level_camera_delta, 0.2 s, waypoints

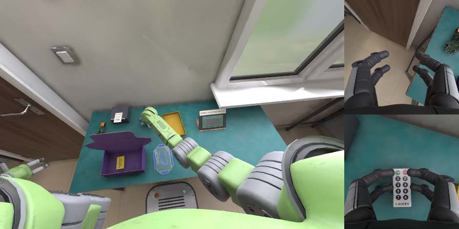R -179 802 499, -21 88 43, 90 0 43, 23, tips 18 -20 129, 18 18 128, -18 25 130, -18 -26 130. L -671 647 127, -31 82 49, 84 0 54, 55, tips 18 36 146, 18 -35 146, -18 -35 146, -18 35 146. Base. Camera 811, 0 83 56, 100 0 0

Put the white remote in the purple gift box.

R501487500500500500501t500500500i500500500m500491497r500509497 L500500500500500500501t500500500i500500500m500500500r500500500 B500500500
